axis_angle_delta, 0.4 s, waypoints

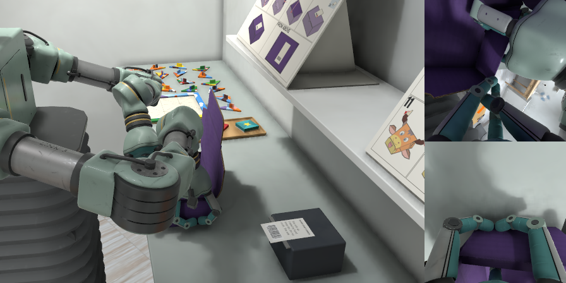R 469 -117 767, 14 -2 -99, -84 52 -13, 10, tips 0 -12 130, 9 3 129, -15 9 129. L 376 -103 845, 15 -68 -72, 77 -37 52, 20, tips 0 -33 130, 0 -3 150, -15 -8 155. Base. Camera 381 -949 1386, 13 89 -44, 99 -14 1

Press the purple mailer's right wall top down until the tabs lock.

right position: 0.0 0.0 0.0; rotation: -0.44 0.81 -0.38 0.2; gripper: 0.0; thumb: -0.1 0.5 -0.4; index: -1.3 0.0 -1.0; middle: 1.6 -0.7 -1.0
left position: -0.1 0.1 -1.7; rotation: 0.84 0.55 0.03 0.7; gripper: 4.4; index: 3.2 -2.6 0.7; middle: 0.0 -0.1 0.0
base: 0.0 0.0 0.0
